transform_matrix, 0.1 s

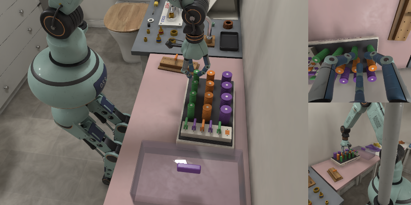R 465 -44 143, 2 1 -100, 60 80 2, 26, tips 0 -21 146, 19 10 147, -18 10 146. Base. Camera 499 -810 814, -17 65 -74, 98 18 -7
matrix: -0.801 0.598 0.021 0.465 0.598 0.801 0.010 -0.044 -0.011 0.020 -1.000 0.143; gripper: 0.026; thumb: 0.000 -0.021 0.146; index: 0.019 0.010 0.147; middle: -0.018 0.010 0.146
base: 0.000 0.000 0.000

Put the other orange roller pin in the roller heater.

matrix: -0.796 0.605 0.010 0.442 0.605 0.796 0.015 0.006 0.001 0.018 -1.000 0.137; thumb: 0.000 -0.020 0.146; index: 0.019 0.011 0.147
